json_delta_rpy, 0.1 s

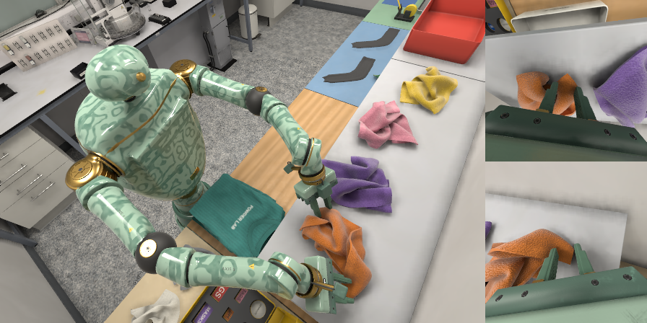R 769 -185 366, 71 27 -66, 35 -94 0, 32. L 657 -1 364, 41 -22 -89, 49 87 1, 32. Base. Camera 647 -320 1054, -34 45 -82, 88 45 -12

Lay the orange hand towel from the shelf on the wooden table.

{"right": {"position": {"x": 0.4, "y": 1.0, "z": -3.5}}, "left": {"position": {"x": 0.7, "y": 0.1, "z": -3.8}}}
